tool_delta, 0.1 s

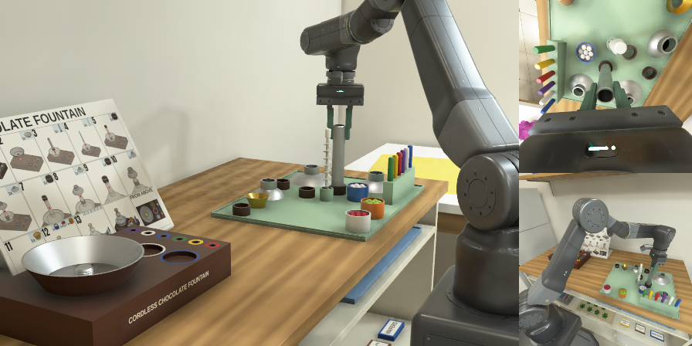R 193 300 1645, 0 100 0, -99 0 13, 29. Base. Camera 1296, 0 23 97, 100 0 0

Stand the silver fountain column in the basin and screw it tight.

R502500500500500500490 B500500500
